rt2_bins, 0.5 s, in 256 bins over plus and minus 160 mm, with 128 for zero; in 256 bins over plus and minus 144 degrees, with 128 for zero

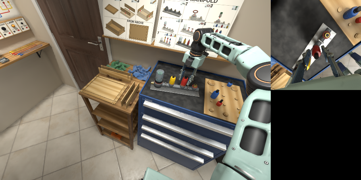R 658 101 97, -1 0 -100, -48 -88 0, 47. Base. Camera -7 167 607, 63 28 -72, 40 -92 0

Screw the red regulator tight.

0 126 128 128 128 128 128 207 128 128 128
